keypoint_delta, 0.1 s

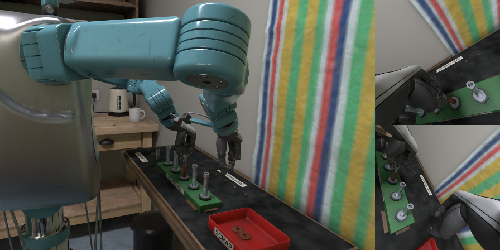R 121 276 738, 1 100 0, 57 -1 82, 13, tips 15 27 125, 15 67 126, 7 43 74. L 3 303 915, 0 100 0, -69 1 -72, 7, tips 16 -31 124, 16 -60 125, 7 -45 62. Base. Camera 422, 1 21 98, 100 -4 0

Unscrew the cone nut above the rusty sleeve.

R500500500497500496502500503t500500500i500500500m500500500 L501500501490500503507500494t500502500i500498500m500500500 B500500500
